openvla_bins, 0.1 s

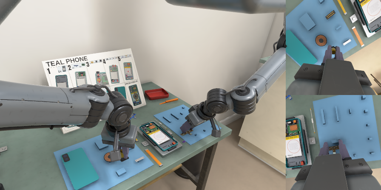R 188 137 822, -32 56 77, 82 -25 52, 35. L -66 187 630, 1 73 68, 98 12 -14, 14. Base. Camera 521, 4 -88 -47

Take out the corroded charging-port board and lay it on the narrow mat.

128 128 128 128 128 128 136 128 128 128 128 128 128 0 128 128 128
